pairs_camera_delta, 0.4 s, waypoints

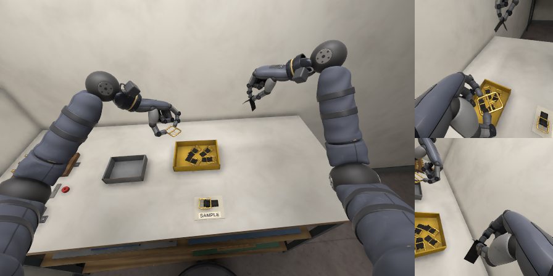R 158 -145 561, -24 56 79, -74 -63 22, 0, tips 16 40 122, 16 55 123, 7 45 63, -10 43 56, -22 41 51. L -122 -24 541, 33 83 45, -60 56 -57, 21, tips 18 -22 107, 17 -71 108, 7 -44 64, -10 -42 58, -22 -41 52. Base. Head 0 46. Camera 618, 0 -69 -72

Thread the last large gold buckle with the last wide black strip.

R: position x=-68 y=-19 z=-68 rotation rx=+3.9 ry=-14.6 rz=-8.1 grip=+1 thumb thumb_x=+0 thumb_y=+4 thumb_z=-1 index index_x=+0 index_y=-3 index_z=-1 middle middle_x=+0 middle_y=-1 middle_z=+0 ring ring_x=+0 ring_y=-1 ring_z=+0 little little_x=+0 little_y=+0 little_z=+1 | L: position x=+93 y=-70 z=-1 rotation rx=-0.5 ry=-10.3 rz=-11.3 grip=-15 thumb thumb_x=-1 thumb_y=-5 thumb_z=-2 index index_x=+1 index_y=+7 index_z=-3 middle middle_x=+0 middle_y=-1 middle_z=-2 ring ring_x=+0 ring_y=+0 ring_z=-1 little little_x=+0 little_y=-1 little_z=-1 | base forward=+0 left=+0 turn_left=+0.0
